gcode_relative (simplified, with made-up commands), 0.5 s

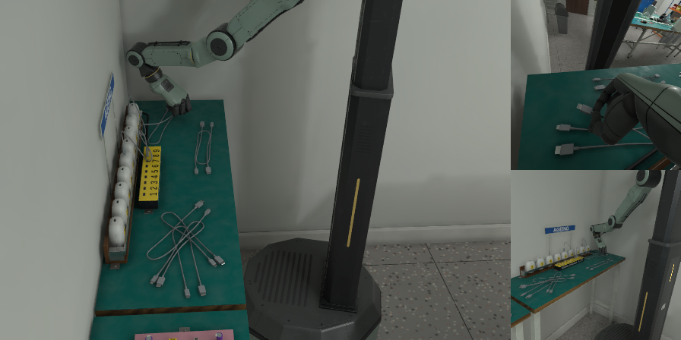R 539 -182 30, -1 -33 -94, -90 42 -14, 0, tips 22 47 129, 25 64 131, 8 54 77, -13 51 69. Base. Camera -9 1732 1114, 11 -82 -56, -99 -16 4

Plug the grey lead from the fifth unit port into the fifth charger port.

G91 G1 X-4.9 Y-15.9 Z22.6 A-15.2 B-8.0 C-24.3 S0.0
M100 (thumb) 0.2 1.8 -0.5
M100 (index) 0.2 -0.8 -1.0
M100 (middle) 0.0 -0.1 -1.0
M100 (ring) 0.0 1.3 -1.1
